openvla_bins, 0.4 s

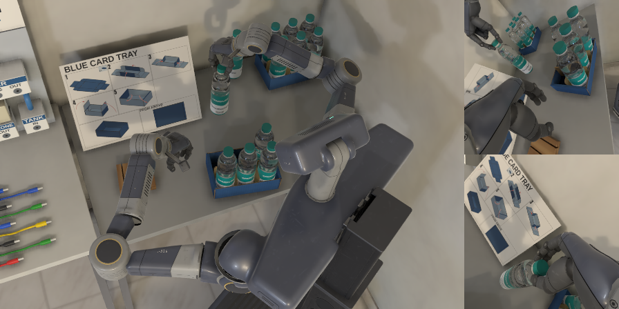R -36 -270 1800, -7 54 84, -74 -59 32, 22, tips 15 23 125, 25 59 126, 6 62 126, -10 42 56, -22 42 51. L -158 21 1697, -7 54 84, -55 68 -48, 42, tips 15 -18 125, 24 -75 126, 7 -75 126, -10 -40 66, -22 -39 60. Base. Camera 1635, 7 -54 -84

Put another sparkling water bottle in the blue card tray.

135 180 76 132 99 85 21 128 128 128 128 128 128 128 128 128 128 128 128 128 128 128 128 128 128 128 128 128 112 128 128 128 128 128 128 128 128 128 128 128 128 128 128 128 128 128 128
